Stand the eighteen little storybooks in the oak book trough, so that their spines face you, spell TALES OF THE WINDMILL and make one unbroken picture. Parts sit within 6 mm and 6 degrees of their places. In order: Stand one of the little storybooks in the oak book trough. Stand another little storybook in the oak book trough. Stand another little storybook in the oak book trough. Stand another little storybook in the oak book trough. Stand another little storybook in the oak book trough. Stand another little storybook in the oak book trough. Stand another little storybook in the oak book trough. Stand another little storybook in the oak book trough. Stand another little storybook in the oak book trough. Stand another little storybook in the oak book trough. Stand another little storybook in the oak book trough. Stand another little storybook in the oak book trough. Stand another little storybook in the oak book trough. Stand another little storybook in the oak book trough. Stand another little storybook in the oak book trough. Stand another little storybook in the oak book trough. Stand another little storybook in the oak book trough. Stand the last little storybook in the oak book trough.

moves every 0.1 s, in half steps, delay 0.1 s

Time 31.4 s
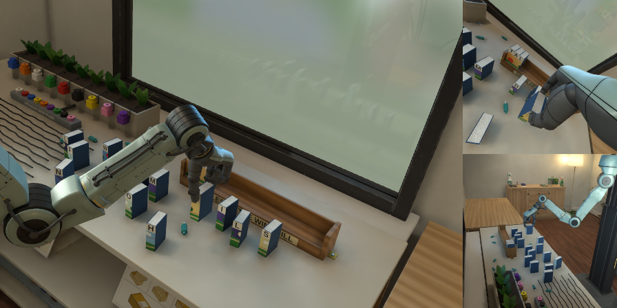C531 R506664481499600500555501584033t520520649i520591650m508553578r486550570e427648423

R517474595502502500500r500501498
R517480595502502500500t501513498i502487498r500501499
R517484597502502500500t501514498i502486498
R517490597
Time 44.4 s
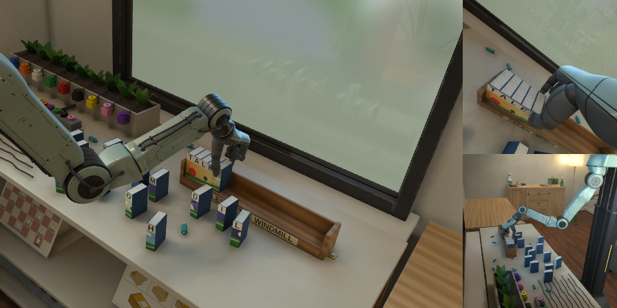C531 R519682529499600502557499582036t519518649i520594650m508554576r486552567e438648453

R493458495t500494500i500507500m500499504r500498503
R481444490t500491500i500509500m500499508r500497507
R448462475t500491500i500508500m500498509r500497508
R418492458498502500500m500500507r500498507
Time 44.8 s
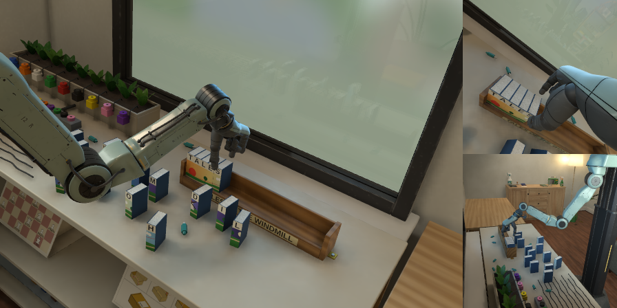C531 R516672527499600502557499582047t519511649i520602650m508552582r486549572e436650451

R405508450m500500505r500500506
R403514450498502500500m500501504r500500504
R403518450498502500500
R403520452498502500500
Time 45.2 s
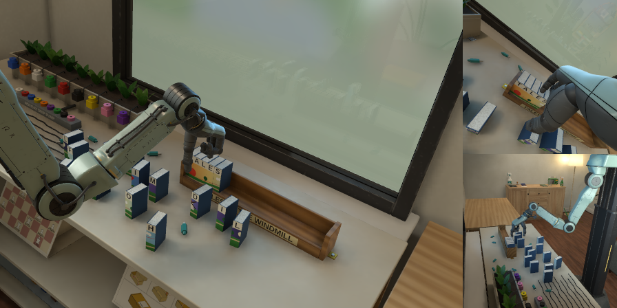C531 R498673518500600502559499581053t519507649i520605650m508552588r486548579e423657443

R403522452
R403524452498502502500
R407524452
R413522455
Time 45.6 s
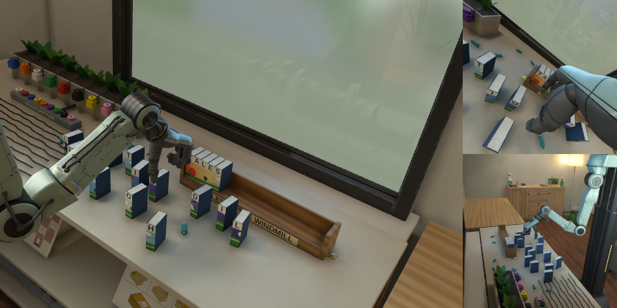C531 R474678506501600501560499580053t519507649i520605650m508553589r486548579e400662426

R433518465498502500500t500501500
R455512478
R476508489498500502500
hold
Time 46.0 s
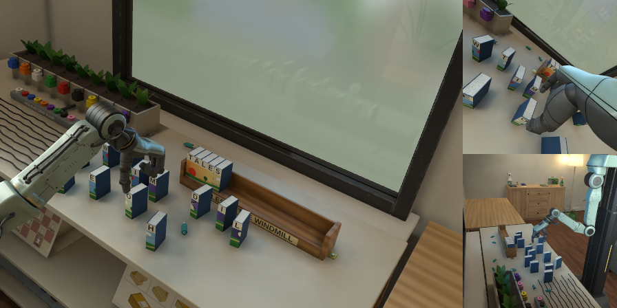C531 R462681499501600501561499579053t519507649i520605650m508553589r486548579e391662418

hold
hold
R500522500t500501500i499499500
R500542500t500505500i499496500
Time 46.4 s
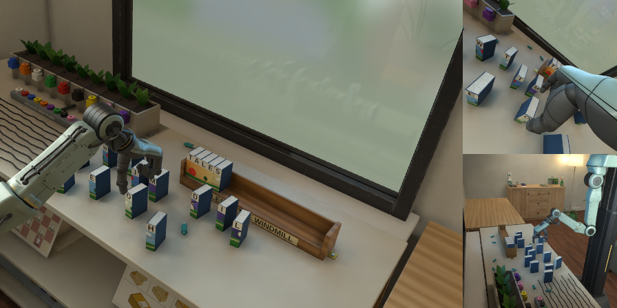C531 R461682499500600500561500579052t519507649i520605650m508553589r486548579e390662417

R500538500t500508500i500492500
R500524500t500510500i500490500
Rt500510500i500489500
Rt501508499i501492499m500500499r500500499
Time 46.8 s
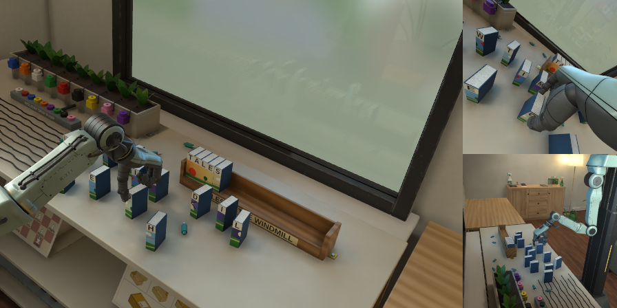C531 R461689499500600500561500579041t519515649i519597650m508553589r486548579e389662416

Rt501519497i502482497m500500496r500500497
R500496500t502531493i504470493r500500496
R500480500t502534492i504468492m500500496
R500460500500498500500t503534491i505466491m500500496r500500497
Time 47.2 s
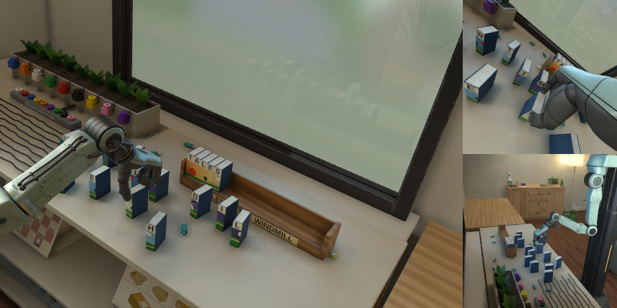C531 R461689499500600500561500579033t519521648i519592650m508553586r486548577e388662415

R500432500t503531493i504470493m500500496r500500497
R504412501t503526495i504474495m500500496r500501497
R526410511t502521496i503478496m500500496r500501497
R551420519t501517497i502483497r500501497
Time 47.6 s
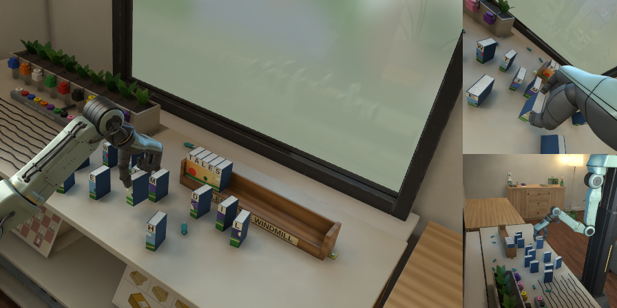C531 R461675499500600500560499580032t519521649i519592650m508553581r486549573e393662420

R574440528500498502500t500513498i501486498m500500497r500501497
R591458534t500511499i501488499m500501497r500501497
R598472535
R598480535t501513498i502487498r500501498
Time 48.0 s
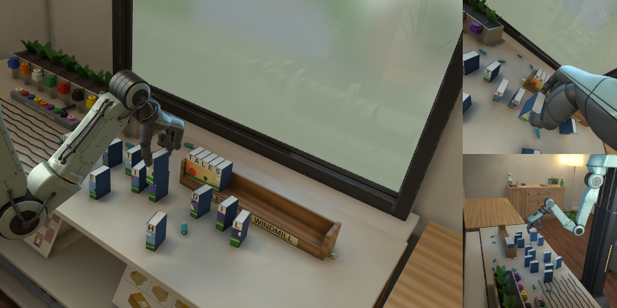C531 R476662505499600500560500580033t519520649i519592650m508553577r486550569e412660436

R598484537502498500500r500501499
R600488537
R600492537502498500500t501515498i501486498
R600494537t502518497i502482497
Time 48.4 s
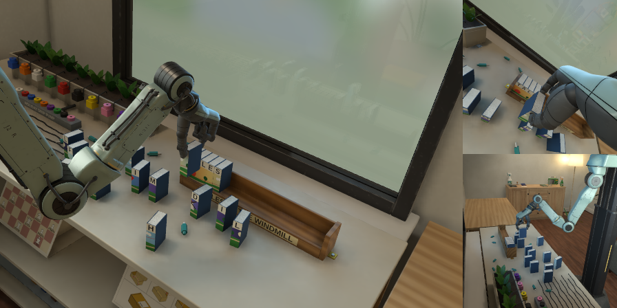C531 R500658514498600501558501581034t519520649i520592650m508554576r486551567e434652448

R598496537t502520497i502481497
R591498534502500498500i502482497
R568500527t501519497
R547500518
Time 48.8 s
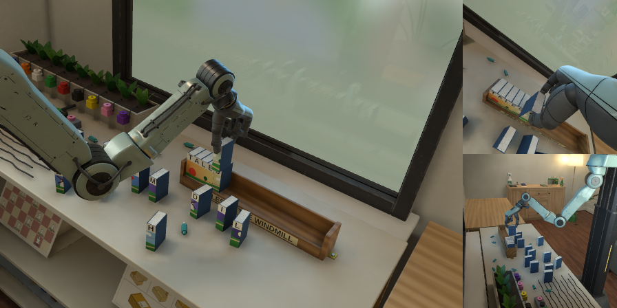C531 R521657521497600501558501582033t520520649i519592650m508554576r486551567e447643455

R523500509t501517497i502484497
hold
Rt501516498i502485498
Ri502484498
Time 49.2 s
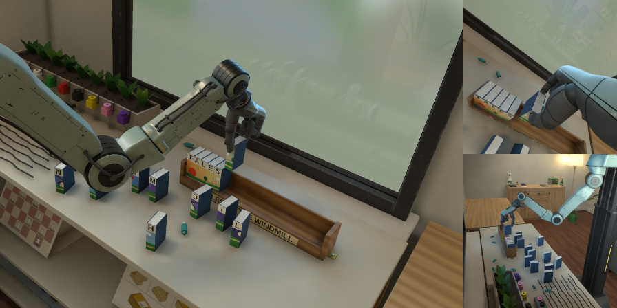C531 R526657523498600501558500582033t520520649i519592650m508554576r486551567e449642455

R500502500t501517497i502483497
R500514498502500502500
R498530498504500503500
R498550498t501516498i502484498
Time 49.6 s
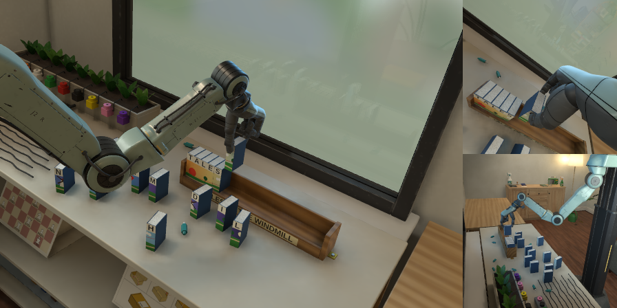C531 R525659523498600502558500582033t520520649i519592650m508554576r486551567e448642455

R496566501502500500500
R499566504
R499558504502500498500
R499546504t501515498i502485498
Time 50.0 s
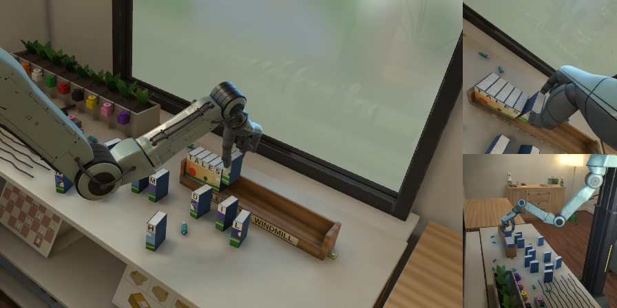C531 R525672523497600504558499582034t520520649i519592650m508554576r486551567e444645452

R497536504t501514498i502486498
R497524504t501513498i502487498
R496516503
R498508502500500500500
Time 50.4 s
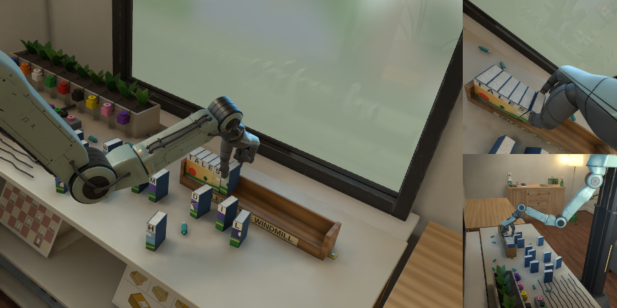C531 R524680524498600504558498582034t520520649i520592650m508554576r486551567e442647451

R500504500498500502500t501515498i502485498
Rt501516498i502484498
Rt501517497
hold
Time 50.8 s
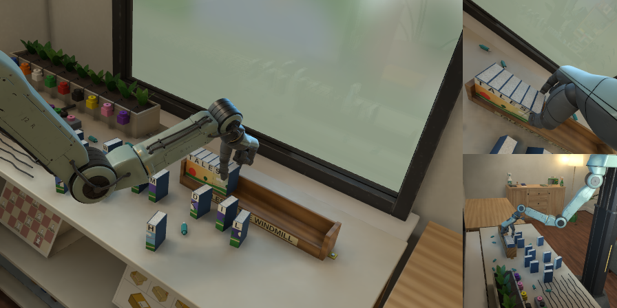C531 R524681524497600503558499582034t520520649i520592650m508554576r486551567e442647451

Rt501516498
Rt501511498i501489498
R498502502498500498500t500504500i500496500
R498502502497500496500t500499500i500501500
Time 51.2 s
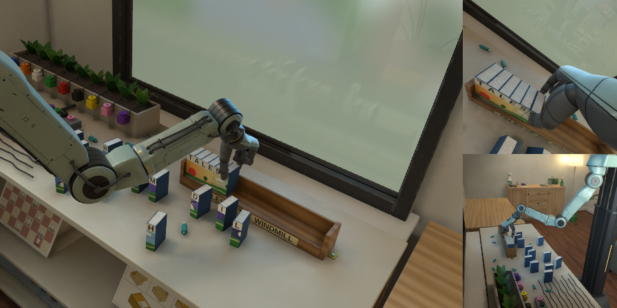C531 R524681524497600503558499582034t520520649i520592650m508554576r486551567e442647451

R498500500
R498498500t500499500
R500490500i500501500
R498478500t500497500i500503500
